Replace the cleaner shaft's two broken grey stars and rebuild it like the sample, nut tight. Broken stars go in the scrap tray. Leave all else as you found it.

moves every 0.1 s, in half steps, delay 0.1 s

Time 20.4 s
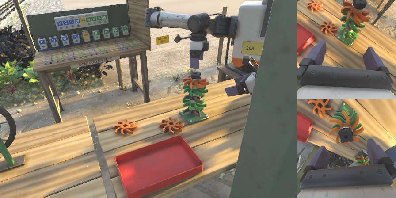C532 R548601483500600500536500593094e501561549 L579615448432550553562500579094e691584407

R500502500 Le498512500
Re502510500 L500502500e500508500
R500502500 Le498508500
hold
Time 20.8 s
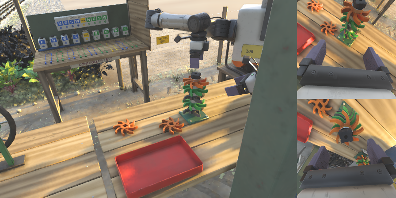C532 R548601483500600500536500593094e502564549 L579615448432550553562500579094e691587407

Re500506500 Le500502500
hold
hold
hold
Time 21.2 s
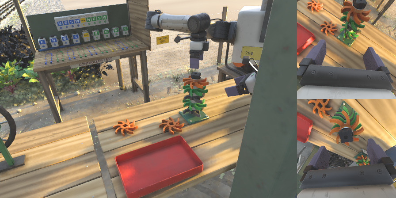C532 R548601483500600500536500593094e502564549 L580615448432550553562500579094e691587407

hold
R500518500500500502468
R498536500
R498558500
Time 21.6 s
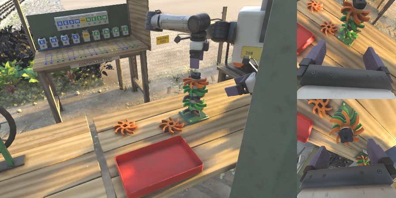C532 R548603483500600500536500593094e502566549 L579615448432550553562500579094e691587407

R496570498
R498564500
R500544500498500500500
R500522500
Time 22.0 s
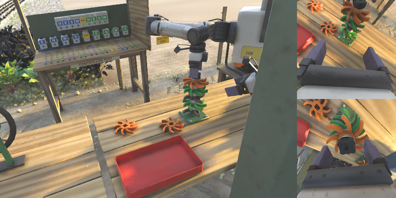C532 R548616482500600500536500593072e501571549 L580615448432550553562500579094e691587407

hold
hold
hold
R500500500500500500460
R500500500500500500460
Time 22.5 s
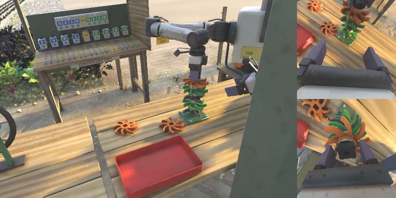C532 R548618482500600500536500593062e501571549 L580615448432550553562500579094e691587407

R500500500500500500460
R500500500500500500460
R500500500500500500460
R500500500500500500460
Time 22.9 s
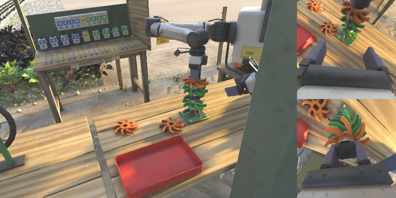C532 R548618482499600500536500593041e501571549 L580615448432550553562500579094e691587407

R500500500500500500490
R500500500500500500490
R500500500500476500490
R500500500500430500500e502498498
R500500500502394500500
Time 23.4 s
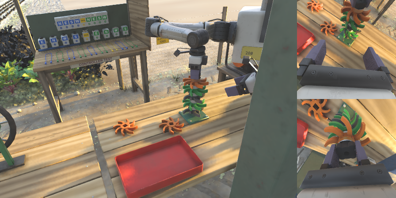C532 R548618482499600500531500595041e501572549 L580615448432550553562500579094e691587407

R500500500502382500500
R500500500502380500500e498504500
R500500500502380500500
R500500502500380500500
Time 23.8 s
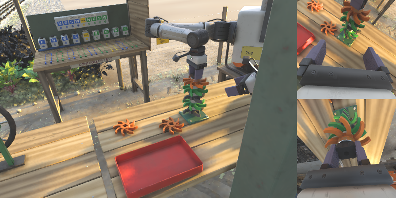C532 R548618482500600499453500589041e500572549 L580615448432550553562500579094e691587407

R500500502500380500500e502502498
R498500502500380502500
R498500502500380502500
R498500502500380502500
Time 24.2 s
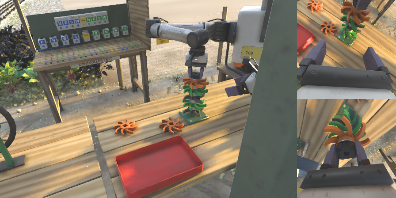C532 R548617482500600500401500512041e500573549 L580615448432550553562500579094e691587407

R498500502500380502500e500500500
R498500502500380502500
R498500502500380502500
R496500502500380500500
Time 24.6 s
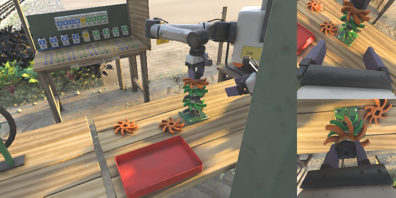C532 R548617482501600500419500441041e500574549 L580615448432550553562500579094e691587407

R496500502500380500500e498502504
R496500500500380500500
R496500500500380500500
R496500500498382500500e500504502
